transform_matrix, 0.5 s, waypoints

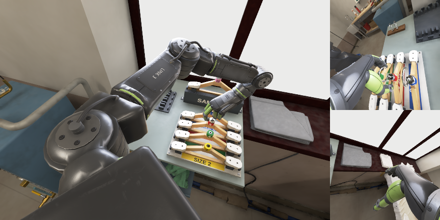R 579 -114 399, 0 0 -100, 100 0 0, 96, tips 15 -12 123, 21 106 124, 4 106 125, -13 107 122, -28 104 102. L 487 270 151, 0 0 -100, 93 -37 0, 54, tips 16 -12 124, 24 -81 126, 6 -82 125, -10 -40 61, -22 -40 55. Base. Head 54 48. Camera 72 65 643, 39 54 -74, 81 -59 0
right matrix: 0.000 1.000 -0.003 0.579 1.000 0.000 -0.001 -0.114 -0.001 -0.003 -1.000 0.399; gripper: 0.096; thumb: 0.015 -0.012 0.123; index: 0.021 0.106 0.124; middle: 0.004 0.106 0.125; ring: -0.013 0.107 0.122; little: -0.028 0.104 0.102
left matrix: 0.374 0.927 -0.001 0.487 0.927 -0.374 0.003 0.270 0.003 -0.002 -1.000 0.151; gripper: 0.054; thumb: 0.016 -0.012 0.124; index: 0.024 -0.081 0.126; middle: 0.006 -0.082 0.125; ring: -0.010 -0.040 0.061; little: -0.022 -0.040 0.055
base: 0.000 0.000 0.000
head: 0.944 0.833

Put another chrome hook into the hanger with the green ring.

right matrix: 0.000 1.000 -0.001 0.579 1.000 0.000 -0.001 -0.114 -0.001 -0.001 -1.000 0.399
left matrix: 0.368 0.930 0.000 0.482 0.930 -0.368 0.004 0.313 0.004 -0.002 -1.000 0.196; index: 0.024 -0.081 0.125; ring: -0.010 -0.040 0.065; little: -0.021 -0.039 0.060
base: -0.001 0.000 0.000
